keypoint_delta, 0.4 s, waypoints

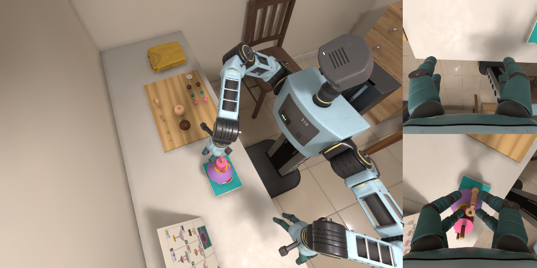R 40 723 295, -10 99 10, 71 0 70, 27, tips 19 -22 131, 19 21 131, -19 19 129, -19 -18 129. L 284 735 -8, 0 100 0, -39 0 92, 112, tips 19 66 131, 19 -66 131, -19 -66 131, -19 66 131. Base. Camera 945, -2 89 46, 100 2 0

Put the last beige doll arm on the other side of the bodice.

R500478502496499496503499502t500500500i500500500m500503502r500497502 L500500500500500500500500500 B500500500
